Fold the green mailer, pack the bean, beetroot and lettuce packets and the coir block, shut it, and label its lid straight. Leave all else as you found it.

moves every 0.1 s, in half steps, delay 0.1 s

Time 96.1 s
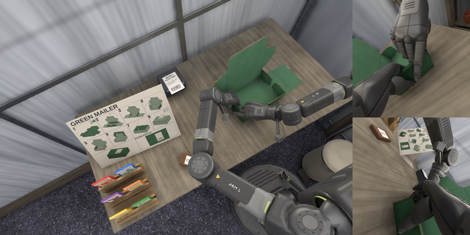C566 R556737351482591537404476513073t515488623i515606623m506546570r490541566l479539560e661691361 L541744363500600501408501461004t514445622i521425625m504427625r488429621l472416610e504688282

Rm499497504
R510546499m499497505
Rm499496505
hold
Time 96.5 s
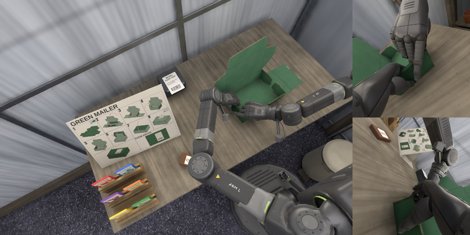C566 R557737351482591537404475513073t515488623i515606623m506545571r490541566l479539560e661691361 L541744363501600501408501461004t515445622i521425625m504427624r488429621l472416610e505688282

Rm500496506
Rm500496506
Rt502508501
Rt503516503
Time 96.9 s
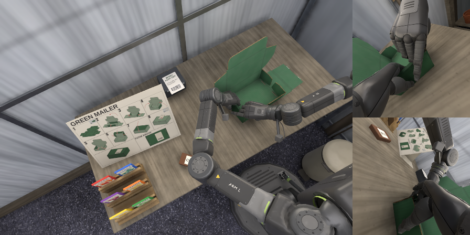C566 R556737351482591537404475513072t515488623i515606623m506543572r490541566l479539560e661691361 L541744363501600501408501461004t515445622i521425625m504427624r488429621l472416610e505688282

Rt503520503
Rt502521501
Rt502522499
Rt501525497
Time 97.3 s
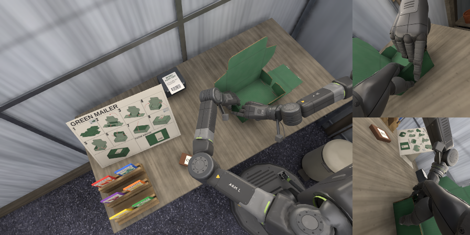C566 R557737351482591537404475513056t519503626i515606623m506543573r490541566l479539560e661691361 L541744363500600501408501460004t515445622i521425625m504427624r488429621l472416610e505688282

Rt500529496
Rt499532493
Rt498532492
Rt497531491
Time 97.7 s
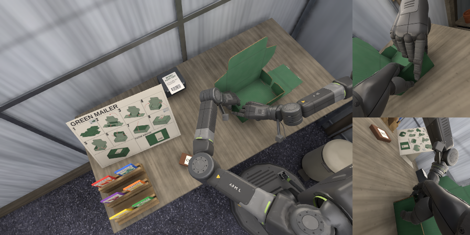C566 R557737351482591537404476513042t523518625i515606623m506544574r490541566l479539560e662691361 L541744363500600501408501460004t515445622i521425625m504427624r488429621l472416610e505688282

hold
hold
hold
R503548501t491496501m500498501 Lt502488494i500508498m501509496l500499500
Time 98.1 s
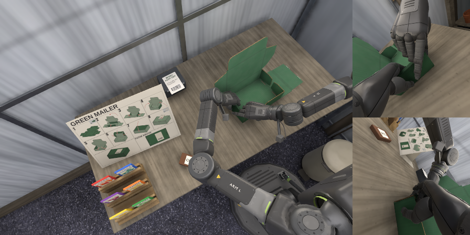C566 R558737351482591537404476514036t524523624i515606623m506545576r490541566l479539560e662691361 L541744363500600501408500460004t515445622i521425625m504427624r488429621l472416610e505688282

R503552503t492495501 Lt502491496i500506499m501507497r499501500
R505554503t492494502 Lt502493497i500504499m501506498
R508554504t493495501 Lt502494497i500503499l500499500
R509554501 Lt501495498i500502500m500505499r501500500
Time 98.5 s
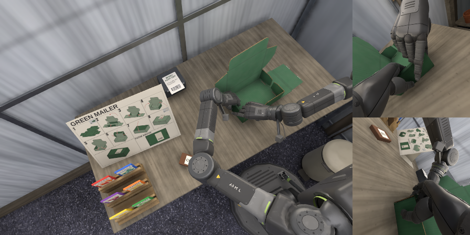C566 R557738351481591537404475513043t522517625i515606623m507545573r490541566l479539560e662692361 L541744363500600501408500460005t515446622i521425625m505427624r487429621l472414610e505688282

Rt494497500m499499502 Lt501495498i500501500m500504499
Lt501495498l500499500
Li500500499m500503499r500500501
Lt502496499
Ll500499500
Lr500499500
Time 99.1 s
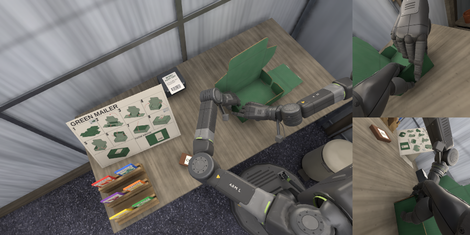C566 R557738351481591537404475513046t521514625i515606623m506546572r490541566l479539560e662692361 L541744363500600501408501461006t515447623i521424624m504427624r488429621l472413610e505688282

R509542501t498500500m500500502 Li500500501l500499500
R506526500t500501500m500501501e492494502 Ll500498499
R504508499t500499500i500501500e490484507
R501488497t500498500i500502499 Le497492503
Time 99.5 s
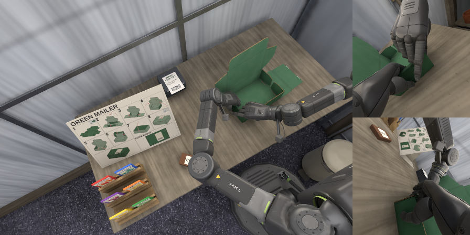C566 R557738351482591536404476513047t521514625i515606623m507547572r490541566l479539560e661691361 L541745363500600500408501461006t516447623i521424625m504428624r488428621l472411609e505688282

R501468496t500497500i500503499 Lt500496498m500502499
R503446491t499493501i501500500m500499500
R519440494t497487501i500498501m500498501
R538442507t496487500i500494502m500498501
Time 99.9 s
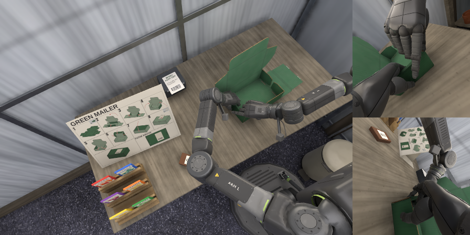C566 R557732350485592536403479514051t520511625i515607623m506547573r490541566l479539560e660687363 L541745364501600500408501461006t516447623i521424625m504427624r488428621l473413610e504687282

R554450531t496490499i499493502m500498501 Lt500497499
R566462555497500499500i500495501e579456510
R569472570496502499500t498497499e590454505
R568476581491506499500t499498499i500499500e588456499
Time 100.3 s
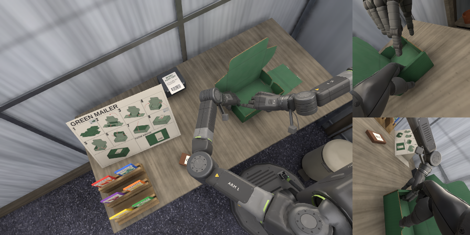C566 R567722356486592536403480514060t516497625i515600625m507544574r490541566l479539560e671679366 L541745363501600500408501461007t516447623i521424625m504427624r488428621l473413610e504687282

R565478584487508498500e578458494
R561480586484510497500e565460492
R560478588482510497500e556460491 L500500500
R557480587482510497500
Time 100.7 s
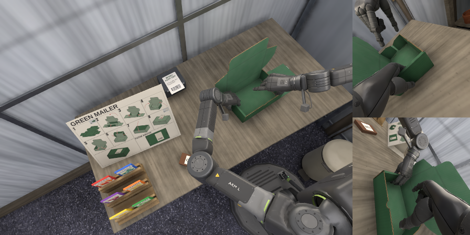C566 R581718374489595528404483520061t515496624i515599625m507544574r490541566l479539560e688670365 L541745364501600500408501461007t516447623i521424625m504427624r488428621l473413610e504687282

R545484568487508498500 Lt499496499
R523490533
hold
hold
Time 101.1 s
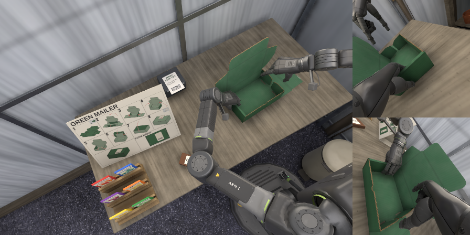C566 R590715387491598520405486527061t515495624i515599625m507544574r490541566l479539560e695665363 L541745364501600500408501461006t516447623i521424625m504427624r488428621l473413610e504687282

hold
hold
hold
R499502496
hold
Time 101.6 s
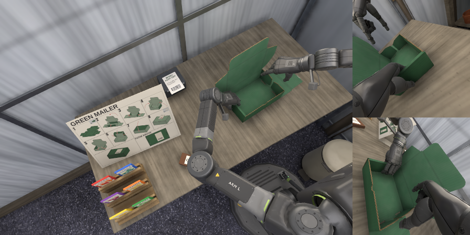C566 R590715387491598520405486527061t515495624i515599625m507544574r490541566l479539560e695665363 L541745364501600500408501461006t516446623i521423625m504427624r488428621l473413610e504687282

R499500496
hold
hold
hold
R519504513t500506500i500494500 Lt500499499m500501500l500499500
